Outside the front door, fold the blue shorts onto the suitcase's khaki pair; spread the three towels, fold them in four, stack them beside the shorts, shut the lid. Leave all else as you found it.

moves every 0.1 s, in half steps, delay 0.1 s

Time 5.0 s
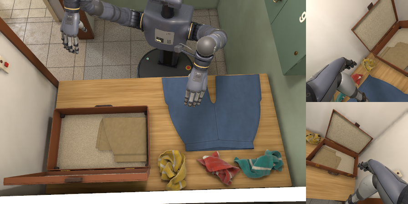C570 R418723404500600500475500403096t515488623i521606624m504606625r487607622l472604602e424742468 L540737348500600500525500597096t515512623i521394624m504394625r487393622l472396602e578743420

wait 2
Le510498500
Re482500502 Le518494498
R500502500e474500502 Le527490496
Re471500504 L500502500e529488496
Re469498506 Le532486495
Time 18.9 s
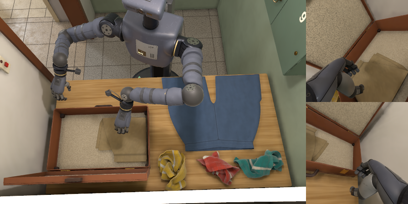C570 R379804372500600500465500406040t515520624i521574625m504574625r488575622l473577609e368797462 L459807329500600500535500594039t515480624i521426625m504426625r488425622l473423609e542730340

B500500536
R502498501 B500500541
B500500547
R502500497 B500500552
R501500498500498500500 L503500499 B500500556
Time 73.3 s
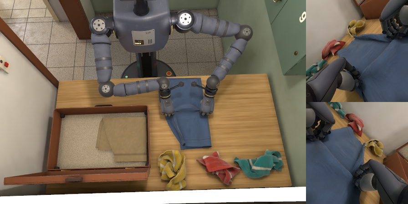C570 R523845361500600499525499403000t516544623i521560624m501550627r488549622l473551609e436795376 L572845362500600500520500598000t516464625i521449626m508449626r488452622l472451609e622771447

Rm504484491
Rr500499500l500499500
hold
hold
Rm502483490
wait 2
R500502500 L502502501
R500498500 L502498501
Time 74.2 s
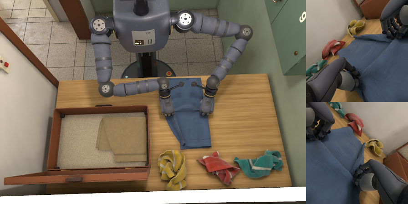C570 R523845361500600499525499403000t518545623i522560624m503550627r488548622l472550609e436795376 L572845362500600500520500598000t516463625i521449626m507449626r488452622l472451609e622771447

R499492502 L502492501
R499484502 L502486501
R498478499t504538475 L502480501
R498474499 L502474501
R497470501 L500468500
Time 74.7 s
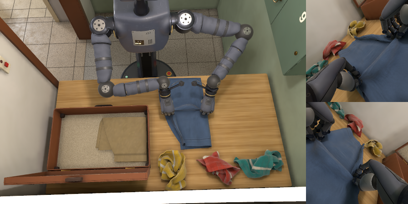C570 R523842361500600500525500403000t518546623i522560625m503550627r488548622l472550609e436793376 L573842362500600500520500598000t516463625i521449626m507448626r488452622l472451609e623770448

R497466501 L500466500
R498462499 L502462501
R500460500e501476491 L503458499
R499458502e503474492 L500458500
R499458502e503474492 L500458500
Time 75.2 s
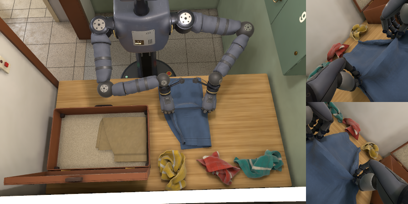C570 R523833361500600500525500403000t518546623i522560625m503550627r488548622l472550609e436789374 L573833362500600500520500598000t516463625i521449626m508448626r488453622l472451609e623768450

R498458499e502480494 L500458500
R498460499e503482495 L502458501
R498458499e503480495 L503458499
R499458502e502478494 L501458498
R499458502 L500460500
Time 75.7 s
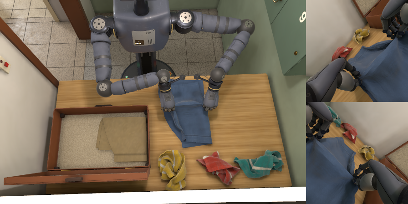C570 R523821360500600500525500403000t518546623i522561625m503549627r488548622l472550609e437783372 L573821362500600500520500598000t516463625i521449626m508448626r488453622l472451609e623765452

R497460501 L500460500
R498468499 L502466501
R498476499 L502474501
L500488500
R499496502
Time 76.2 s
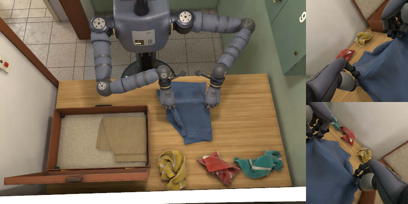C570 R523812361500600500525500403000t518546623i522561625m503549627r488548622l472550609e437779371 L573812362500600500521500598000t516463625i521449626m508448626r488453622l472451609e624764453

hold
hold
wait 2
R499508502 L501506503
R499516504 L499516504
R500524507 L500526507
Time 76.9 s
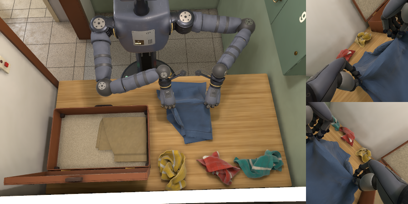C570 R523812361500600500525500403000t518546623i522561625m503549627r488548622l472550609e437779371 L573812362500600500521500598000t516463625i521449626m508448626r488453622l472451609e624764453

R499530509 L500532507
R498534511 L499534509
R499536509 L499534509
R499536509 L500536510
R498534511e499514504 L500536510
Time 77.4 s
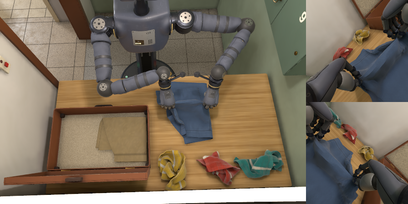C570 R523820363500600500525500403000t518546623i522561625m503549627r488548622l472550609e437784372 L573820364500600500520500598000t516463625i521449626m508448626r488453622l472451609e624765454

R498534511e498512503 L499534509
R499534509e497516505 L499534509
R499536509e498518506 L499536509
R499536509 L499536509
R499534509 L499534509
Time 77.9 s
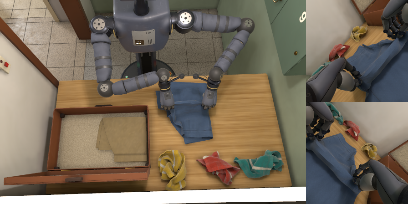C570 R522830366500600500525500403000t518546623i522561625m503549627r488548622l472550609e437788374 L573830366500600500520500598000t516463625i521449626m508448626r488453622l472451609e624766455

R498534511 L499534509
R499534509 L499534509
R500534510 L500534510
R502528508 L500528507
R499520504 L501522506
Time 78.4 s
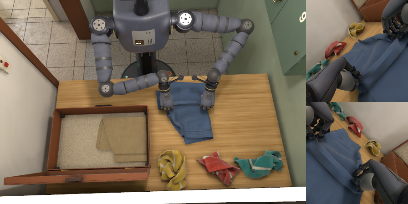C570 R522839368500600500525500403000t518546623i522561625m503549627r488548622l472550609e436793376 L572839369500600500521500598000t516463625i521449626m508448626r488453622l472451609e624767455

R498510503
R499504502 L502506501
hold
hold
Rt504537476m502485491 Lt506455474i497527486
Rt501524485i498485494m501494494r499506501l499506501 Lt503467484i498516493m497507495r499494501l499494501
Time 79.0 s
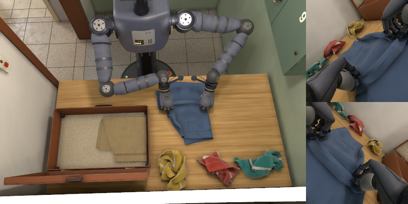C570 R522842369500600500525500403000t518546623i522561625m503549627r488548622l472550609e436795376 L572842369500600500521500598000t516463625i521449626m508448626r488453622l472451609e623768454

Rt498498498i498500499m500510498r499517502l498512501 Lt500493496i500496498m498493498r499487501l498487501
Rt497478502i499510501m500518500r499521500l500521500 Lt499513500i500481500m498487499r499478500l500477500
Rt497473503i499511501m501521500r501515500l500515500 Lt498518500i495484499m499482499r500482499l501480499
Rt498472502i500511501m501516500r501509498 Lt498521501i497480499m498483500r501489499l501489499
Rt499481500i500504500m501507499r501505499l501506499 Lt499515499i496485498m499490500r501494499l501495499
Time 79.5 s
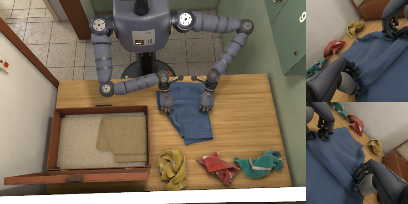C570 R522842369500600500525500403028t515527624i521570626m504569626r487568622l472569610e436795376 L572842369500600500521500598025t516473624i522434625m505432625r487432622l472428610e623768454

Rt499488499m500501500 Lt499510499i498491499m500498500
Rt499496500i500499500 Li500501501r500498500
Rt500505500i500499500r500498500l500499500 Lt500489500i502503501m500501500r500501500l500501500
Rt501519498i500494499m500498499r500495500l500495500 Lt502470495i501511499m500504499
Rt503531494i500488497m500494498 Lt504456486i500518496m500508497r500501500
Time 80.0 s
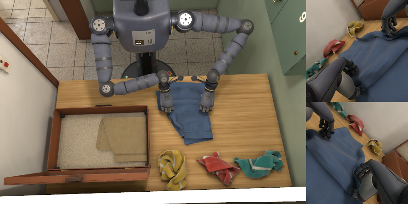C570 R522842369500600500525500403040t515516624i521571625m504572625r488571621l472573609e436795376 L573842369500600500521500598038t515480623i521426625m504427625r488428621l472426609e623768454

Rt503534490i499484496m500492497 Lt505461483i500519495m500510497r500501500l500501500
Rt502519495i499490498m500494499r500497500l500497500 Lt502480491i500512497m500508498r500504500l500504500
Rt500502500i500497500r500495500l500495500 Lt500496500i500507499m500505500r500505500l500505500
Rt499493504i500499501r500494500l500494500 L500500500t499503503i500504499m500503500r500505500l500505500
R497490501t499492504i500500501m500499501r500494500l500495500 L500490500t499508505i500502500m500502501r500504500l500504500
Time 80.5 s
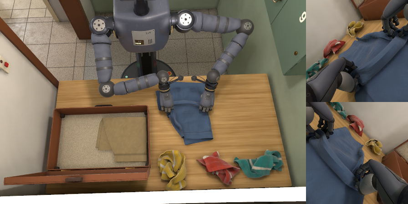C570 R522842369500600500525500403004t516543619i521560623m504564624r488564621l472566609e436795376 L572842369500600500521500598003t517452617i521434624m504433624r488433621l472431609e623768454

R497476501t499492503i500501501l500496500 L502476501t499509504i500501500r500504500l500504500
R496460499t500494502m500499501r500497500l500497500e498476489 L506460502t499508504i500499501
R493446500t500496501r500498500l500497500e496470488 L510446500t499506502
R486440493500502500500t500497501e489470488 L514442493500498500500r500501500l500501500
R481444482r500499500e483472489 L521446483r500502500l500501500
